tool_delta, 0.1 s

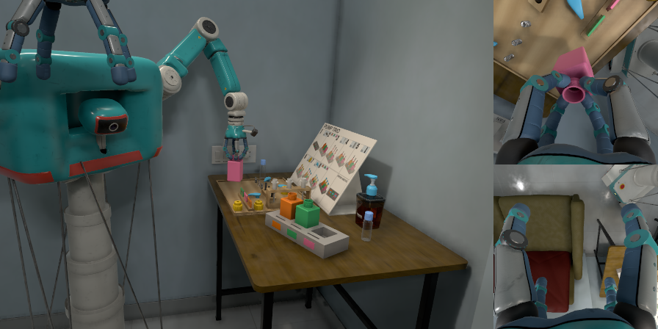R -193 6 410, 0 100 0, 54 0 84, 126, tips 0 -73 123, 72 0 123, 0 72 123, -72 0 123. L -34 319 1322, 1 100 0, 17 0 -99, 20, tips 0 15 122, 18 0 122, 0 -19 123, -16 0 123. Base. Camera 1222, 1 26 97, 100 -3 0

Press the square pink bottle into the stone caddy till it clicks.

R500500500 L508520458500500508485t500478486i469499478m501535475r531499478 B500500500
